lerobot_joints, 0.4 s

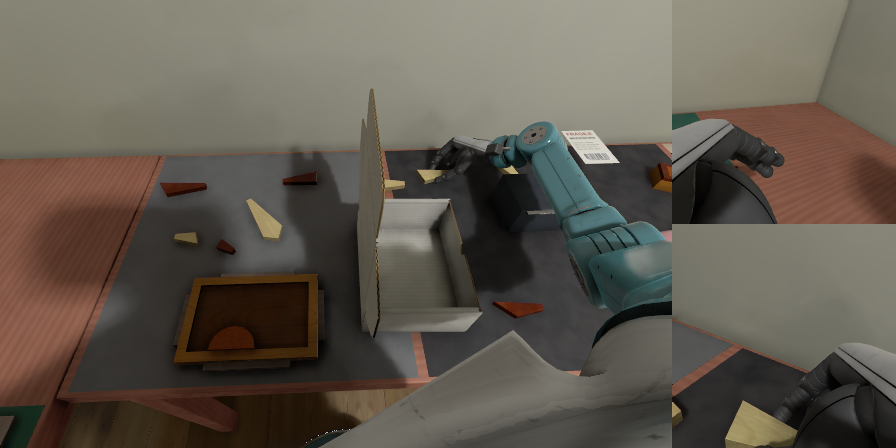R joints 24 41 13 57 77 -58 -15, 526 -507 14, 18 55 -82, 96 -29 2, 13, tips 18 27 124, 16 66 126, 6 44 69. L joints -40 30 46 133 65 -41 52, 358 422 159, 58 -58 -57, -71 -71 0, 96, tips 15 12 123, 21 -106 124, 4 -106 125. Torso joints 304. Base. Head -27 53. Camera 134 -33 552, 54 -28 -79, -46 -89 0
{"right_j1.pos": 23.6, "right_j2.pos": 41.3, "right_j3.pos": 12.6, "right_j4.pos": 57.3, "right_j5.pos": 77.4, "right_j6.pos": -58.3, "right_j7.pos": -15.0, "right_grip.pos": 13, "right_thumb_x.pos": 17.9, "right_thumb_y.pos": 27.5, "right_thumb_z.pos": 124.4, "right_index_x.pos": 15.8, "right_index_y.pos": 66.5, "right_index_z.pos": 125.6, "right_middle_x.pos": 6.4, "right_middle_y.pos": 43.6, "right_middle_z.pos": 68.6, "left_j1.pos": -39.5, "left_j2.pos": 29.7, "left_j3.pos": 46.4, "left_j4.pos": 132.6, "left_j5.pos": 64.9, "left_j6.pos": -40.6, "left_j7.pos": 52.2, "left_grip.pos": 100, "left_thumb_x.pos": 15.2, "left_thumb_y.pos": 12.0, "left_thumb_z.pos": 123.1, "left_index_x.pos": 21.2, "left_index_y.pos": -105.6, "left_index_z.pos": 124.2, "left_middle_x.pos": 4.1, "left_middle_y.pos": -106.2, "left_middle_z.pos": 125.3, "t1.pos": 304.4, "forward.pos": 0.0, "left.pos": 0.0, "turn_left.pos": 0.0, "pan.pos": -27.3, "tilt.pos": 52.6}

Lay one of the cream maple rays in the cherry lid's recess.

{"right_j1.pos": 22.4, "right_j2.pos": 41.6, "right_j3.pos": 12.7, "right_j4.pos": 59.3, "right_j5.pos": 76.9, "right_j6.pos": -58.7, "right_j7.pos": -13.1, "right_grip.pos": 0, "right_thumb_x.pos": 15.8, "right_thumb_y.pos": 32.9, "right_thumb_z.pos": 123.4, "right_index_x.pos": 16.3, "right_index_y.pos": 59.9, "right_index_z.pos": 124.1, "right_middle_x.pos": 6.4, "right_middle_y.pos": 43.6, "right_middle_z.pos": 67.0, "left_j1.pos": -39.5, "left_j2.pos": 29.7, "left_j3.pos": 46.4, "left_j4.pos": 132.6, "left_j5.pos": 64.9, "left_j6.pos": -40.6, "left_j7.pos": 52.2, "left_grip.pos": 100, "left_thumb_x.pos": 15.1, "left_thumb_y.pos": 11.9, "left_thumb_z.pos": 123.1, "left_index_x.pos": 21.2, "left_index_y.pos": -105.6, "left_index_z.pos": 124.3, "left_middle_x.pos": 4.1, "left_middle_y.pos": -106.1, "left_middle_z.pos": 125.3, "t1.pos": 304.1, "forward.pos": 0.0, "left.pos": 0.0, "turn_left.pos": 0.0, "pan.pos": -27.3, "tilt.pos": 52.6}
